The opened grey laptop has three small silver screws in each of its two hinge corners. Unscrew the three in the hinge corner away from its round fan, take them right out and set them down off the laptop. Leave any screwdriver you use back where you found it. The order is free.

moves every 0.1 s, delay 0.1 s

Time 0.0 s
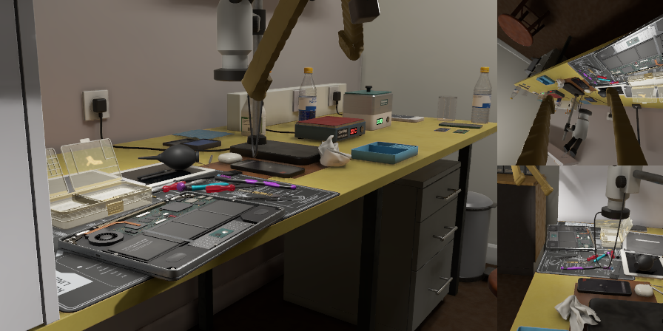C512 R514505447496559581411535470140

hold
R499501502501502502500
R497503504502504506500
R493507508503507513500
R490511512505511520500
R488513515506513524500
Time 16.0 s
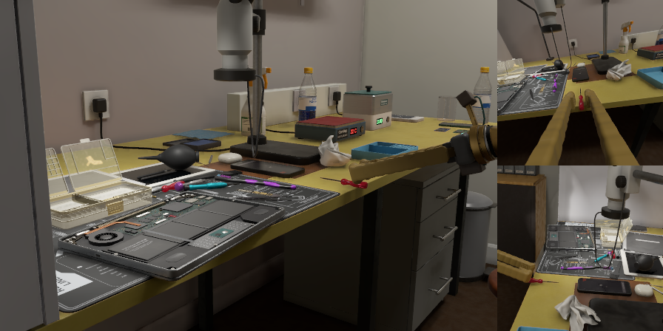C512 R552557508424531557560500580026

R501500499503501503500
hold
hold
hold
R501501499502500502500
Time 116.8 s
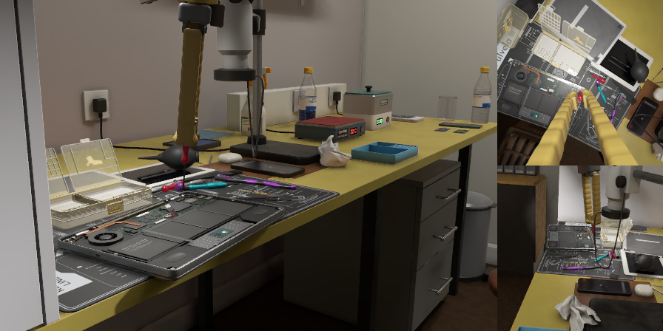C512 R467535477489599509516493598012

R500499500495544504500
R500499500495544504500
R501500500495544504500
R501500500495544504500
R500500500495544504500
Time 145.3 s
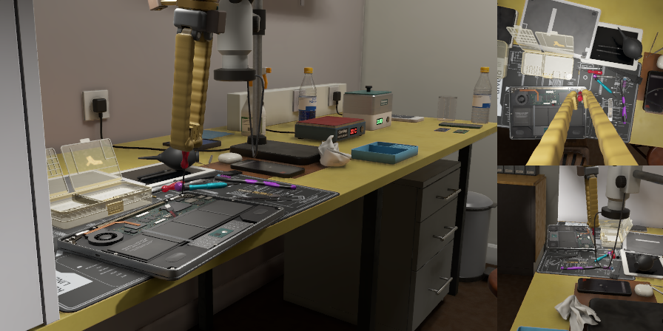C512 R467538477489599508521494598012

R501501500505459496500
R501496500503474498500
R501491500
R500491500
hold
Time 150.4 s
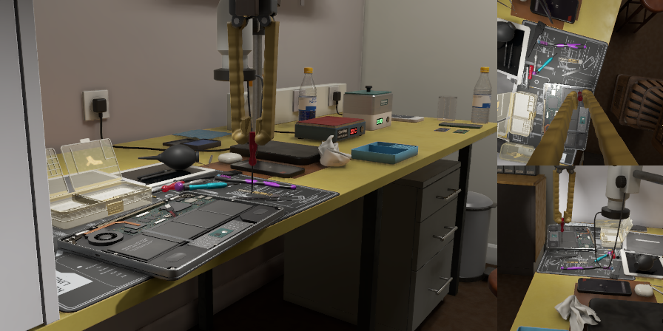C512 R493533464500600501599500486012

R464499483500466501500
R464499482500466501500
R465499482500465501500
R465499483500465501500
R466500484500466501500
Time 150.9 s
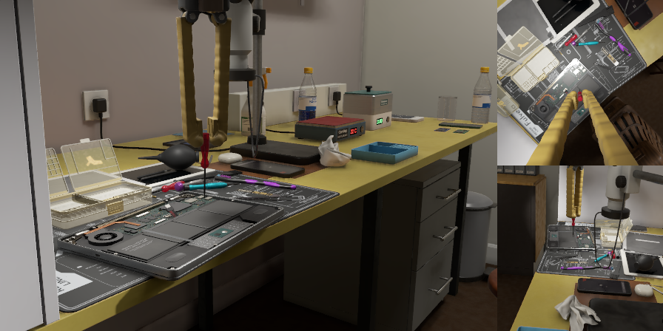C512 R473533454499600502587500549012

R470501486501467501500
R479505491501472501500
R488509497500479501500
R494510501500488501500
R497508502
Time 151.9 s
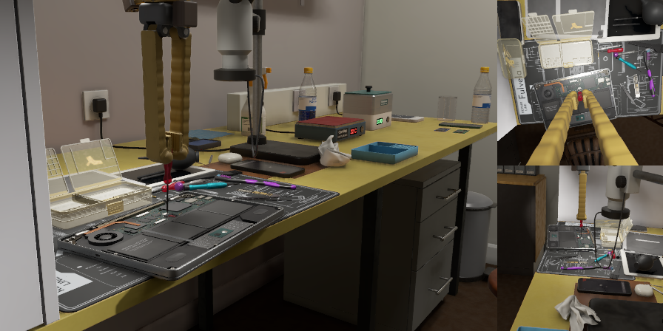C512 R462538451497600502556500583012

R500497500
R500491500
R500486500
R500489500
hold
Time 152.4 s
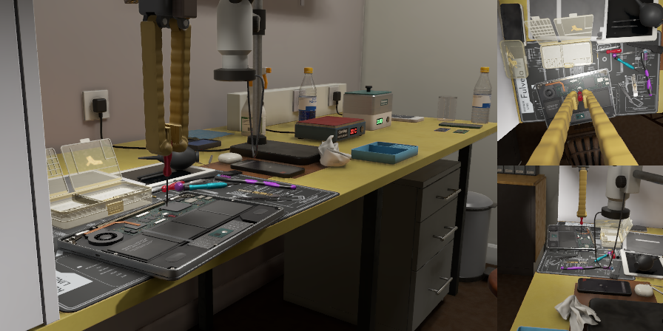C512 R462534451497600502556500583012

hold
hold
R504496502502499502500
R509492505505498504500
R516490512510497508500
R524491518514496511500
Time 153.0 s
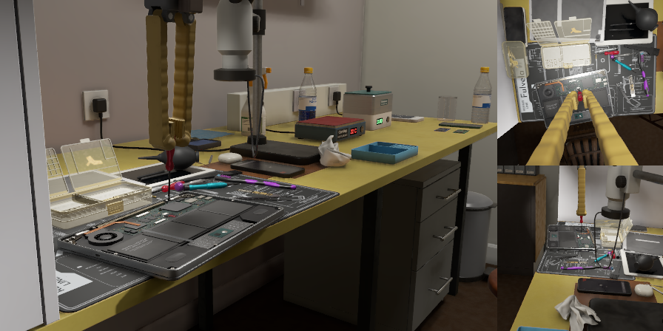C512 R465532453493599507555498584012

R531494523516494514500
R535500527517493514500
R537505529517494514500
R539507529517495514500
R540508529516495514500
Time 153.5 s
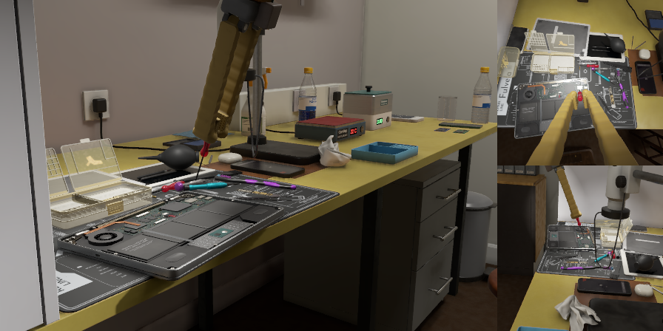C512 R483532467466588533547486587012

R541508530514496513500
R544507533511497513500
R542509530510498513500
R540509528509499514500
R540510527508500514500
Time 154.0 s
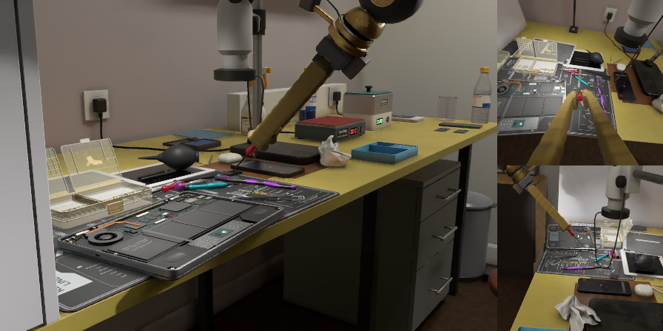C512 R505536482442567546546480587012

R539511525507500514500
R539511523507501514500
R539511522506502515500
R539512521505502516500
R537513520504502516500
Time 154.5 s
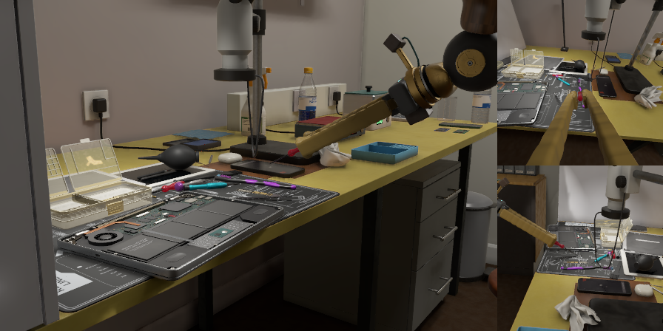C512 R526542495428544553552483584012

R534515518504503515500
R532516516504503515500
R530518515503503515500
R527519513503503514500
R524520512503503513500
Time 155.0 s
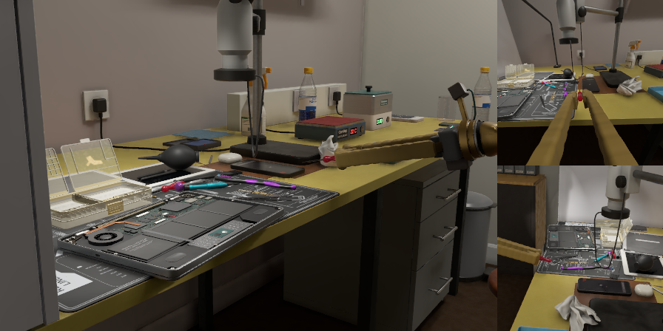C512 R544551503421520559559494581012

R520523510504502512500
R515524507504501511500
R508522504503501508500
R502517502502500504500
R500510500501500502500
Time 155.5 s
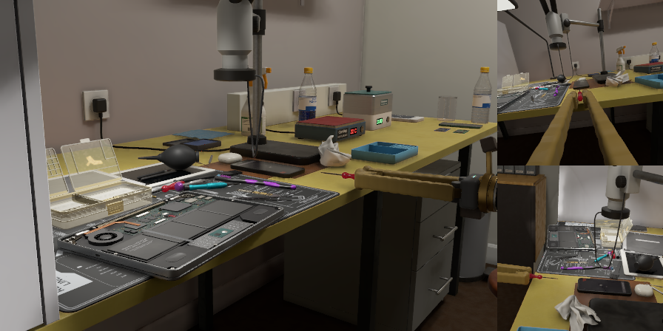C512 R553562507421502561561500579012

R500504500
R499502500
hold
hold
R500500500500500500514
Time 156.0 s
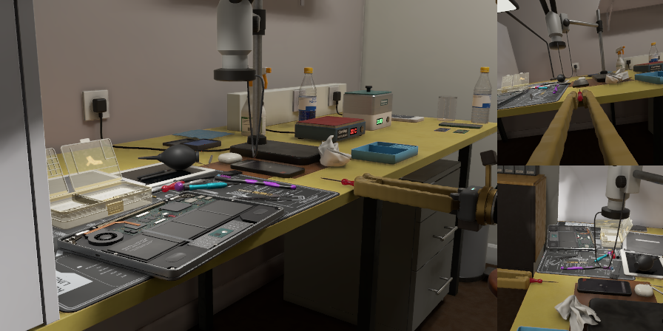C512 R552564507421500561561500579012

hold
hold
hold
hold
hold
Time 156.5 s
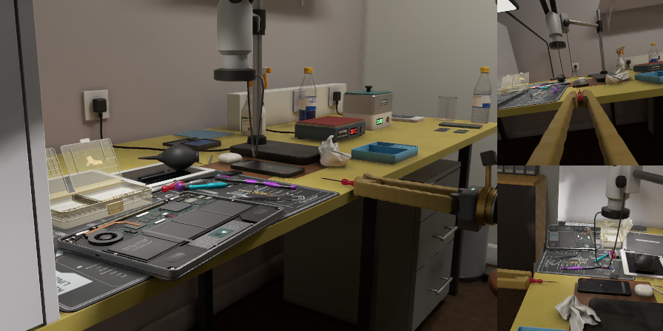C512 R552564507421500561561500579021

hold
hold
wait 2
R500497499498499498500
R501493499496498497500
R501489499493497494500
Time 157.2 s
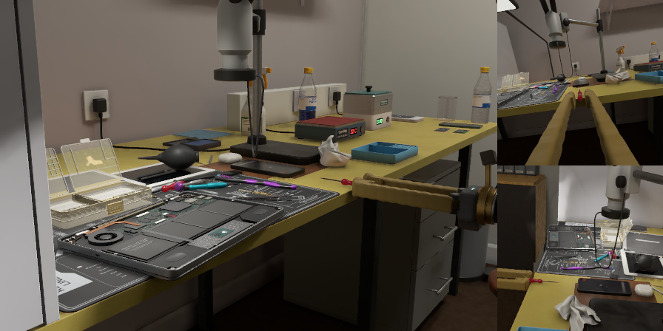C512 R552563507420503561561501580026

R500486499490497492500
R498486500489496490500
R496490502488496488500
R494494504488496487500
R493497506488497486500
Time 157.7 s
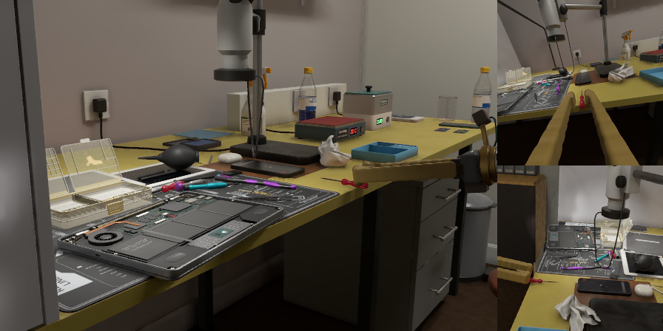C512 R551558508419526553556506583026

R492499507489498485500
R492500507490499484500
R491500506491500484500
R492499506491502484500
R492499506492503483500
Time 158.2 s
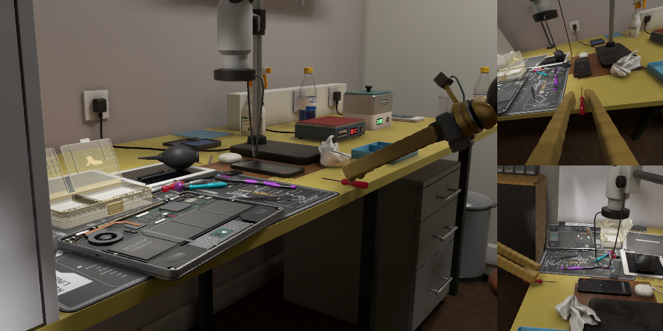C512 R547558511429556543556507583026

R493499507493503483500
R494500506495503486500
R495501505496503489500
R496501503497502493500
R497502502499501496500
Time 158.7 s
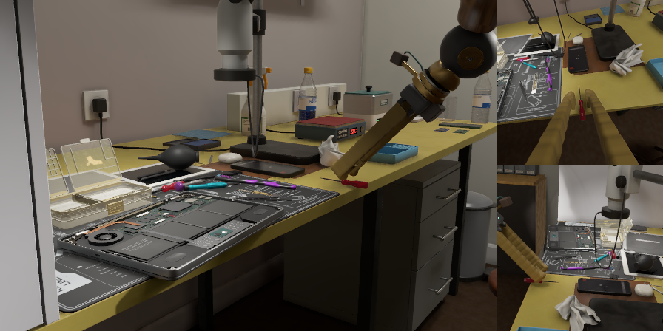C512 R543558514447575539561501579026

hold
R500502500
R500501500
hold
hold
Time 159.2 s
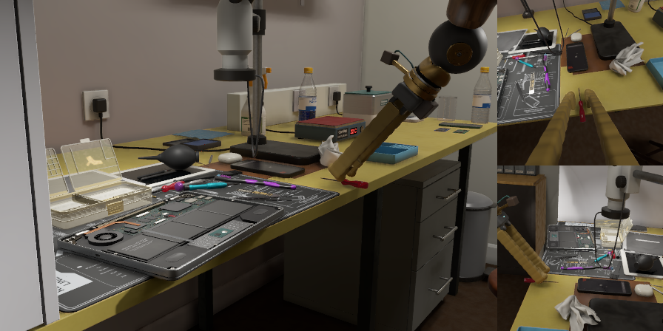C512 R543559515449577540561500579026

R501502498500499500493
R502505497500498500500
R502506498
R501505500
R500504500
R500503500
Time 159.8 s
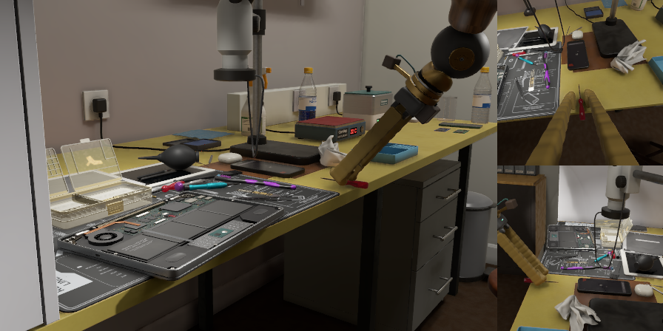C512 R544561514449577539560500580019

R500502500
R500502500
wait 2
R500501500500500500490
R500501500500500500490
R500501500500500500490
hold
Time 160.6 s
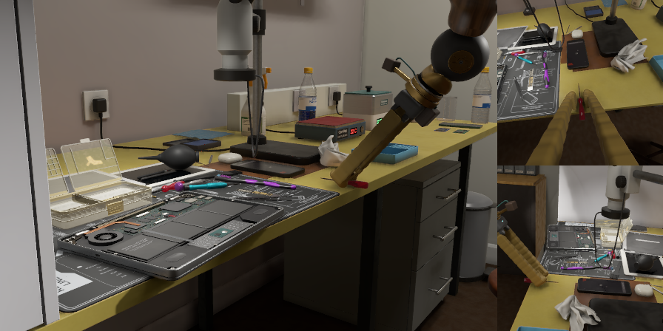C512 R543562514448576539560500580018

R500501500500500500484
hold
hold
hold
hold
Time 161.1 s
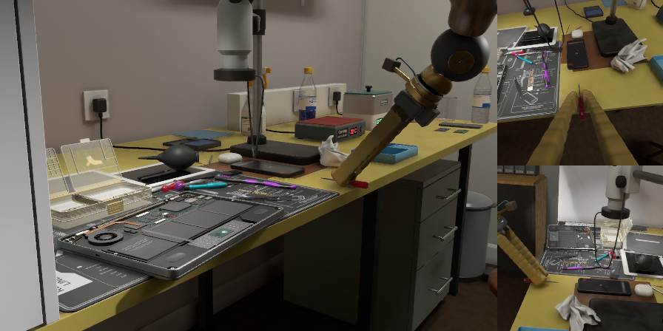C512 R543562514448576539560500580012

hold
hold
hold
R500497500
R498493499499501499500
R493487498498504498500
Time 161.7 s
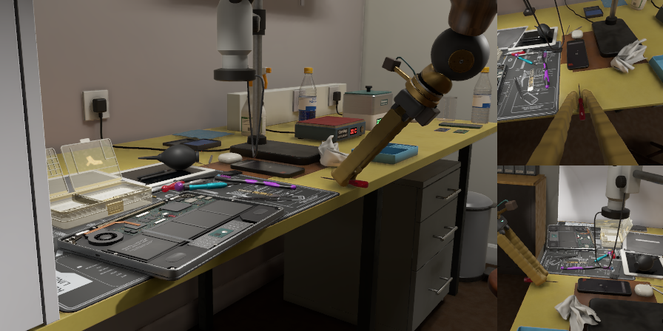C512 R543561514449577539560500580011

R488483498497507496500
R483486497495510495500
R481491496494513495500
R480494495493514495500
R479495496494517495500
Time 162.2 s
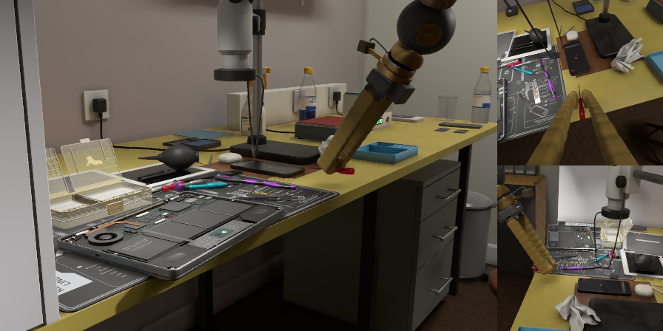C512 R536555512462583540573501568011

R476495497495523496500
R476497495495525497500
R482498494496519498500
R489499497499514499500
R492500498500512500500
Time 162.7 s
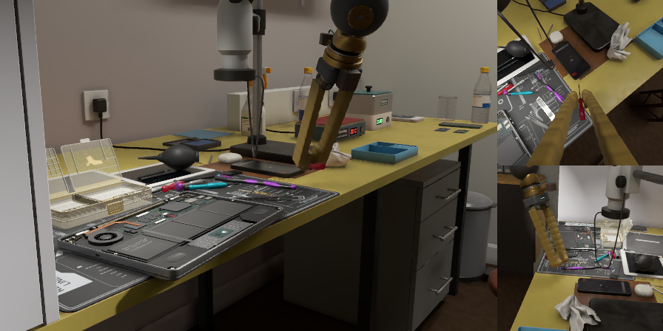C512 R524553510484589543594501534011

R491499498500512500500
R491499498500512500500
R488499497501515500500
R483499495502522500500
R478499494503528499500
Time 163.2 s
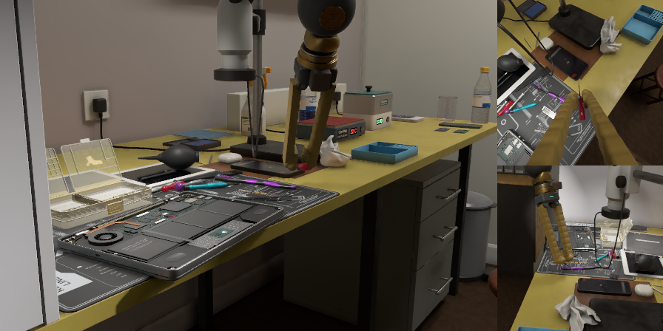C512 R518553508497588547600501505011

R475499493505532499500
R473500492506533498500
R471500491507533497500
R470501490506533497500
R470502490506533496500
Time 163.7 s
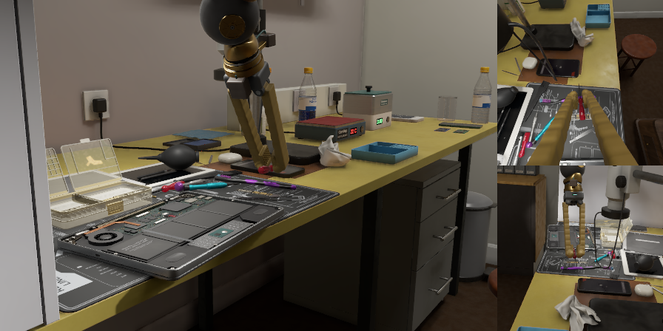C512 R503553504531583547584500446011

R470503490505533496500
R472506490504531496500
R475509491503529497500
R482513493502525497500
R489515495501519498500
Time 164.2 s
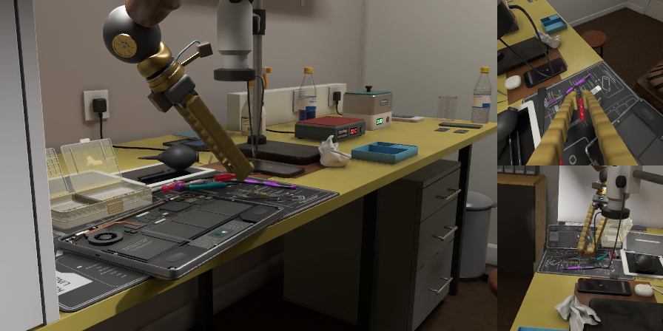C512 R489557499558577527542500409011

R495513498500513499500
R499510500500509500500
R501506500500505501500
R500502500500502501500
R500501500500501500500
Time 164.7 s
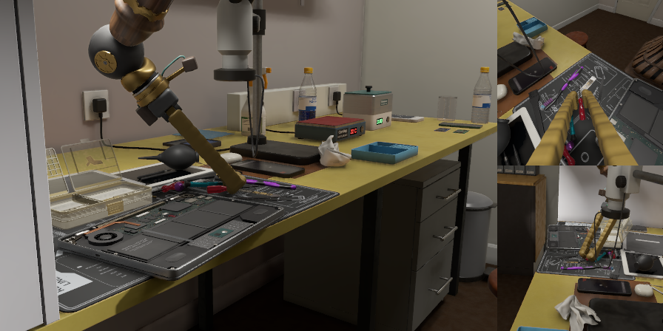C512 R487561498561577518528500404011

hold
hold
R500501501499500500510
R500500501499500500508
hold
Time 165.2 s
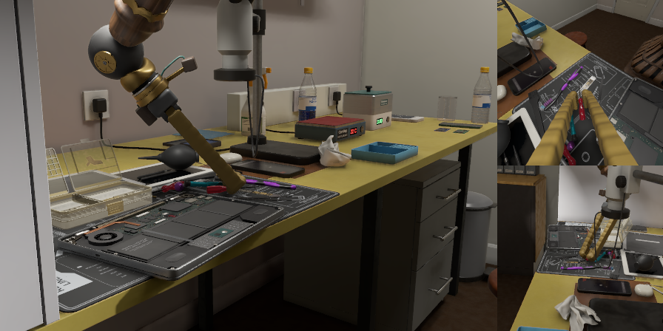C512 R487561498562577517527500404011

hold
hold
hold
hold
hold
R502497500500498500500
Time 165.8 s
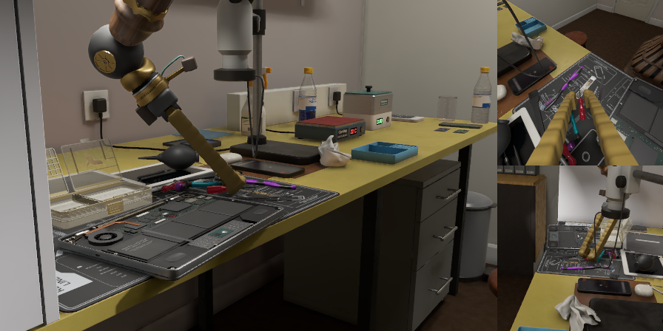C512 R487561498562577517527500404019

R505492501500495500500
R509484501500492500500
R513478500500488500500
R520475496500486500500
R527474491500485500500
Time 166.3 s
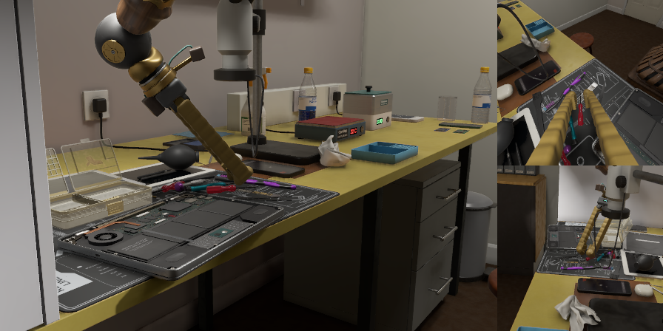C512 R492554498559577526541500409019

R533474486500485500500
R536474483500486500500
R537475481500487500500
R536477482499489500500
R528482486499492499500
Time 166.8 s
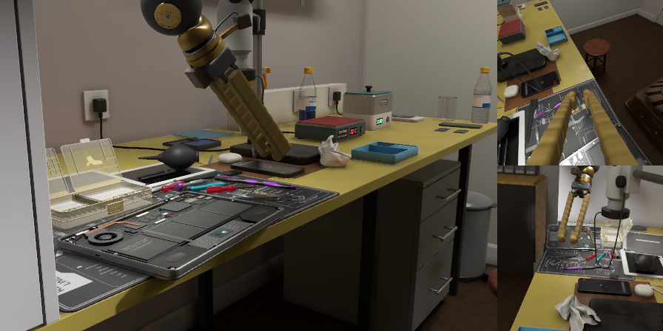C512 R509542491550577541562501422019

R518488491499495499500
R508494496500497499500
hold
R500500500
hold
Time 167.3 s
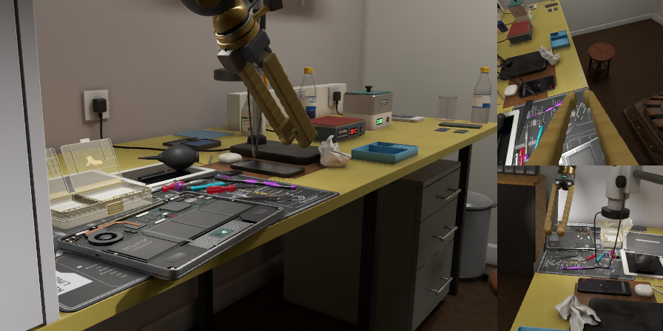C512 R517536486546576545570500428019

R501500500500501500540
R504498497500501500540
R509497493500500500540
R517494487500500500540
R523492482500500500540
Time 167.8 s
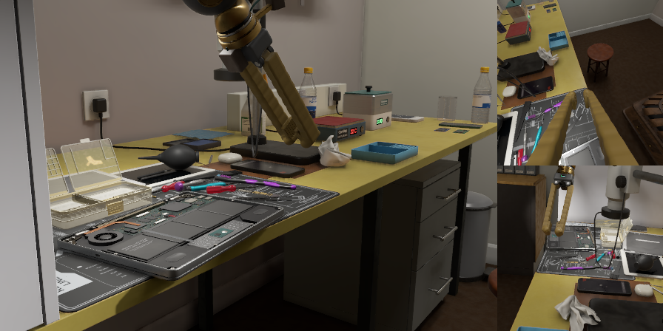C512 R520536484546576545569500428021

R526491479499500500540
R526492479499500500537
R520494484
R512496490
R506497496
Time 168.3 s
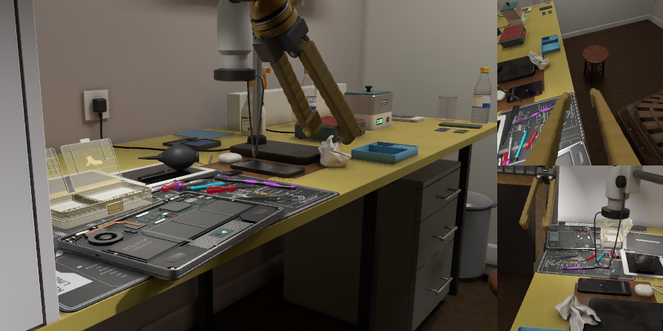C512 R532532475546577545570500428064

R502499499
R500500500
hold
hold
hold
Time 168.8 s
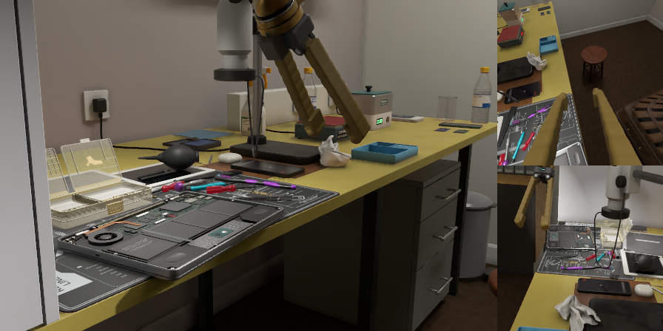C512 R533531474546577544569500428070

hold
hold
hold
hold
hold
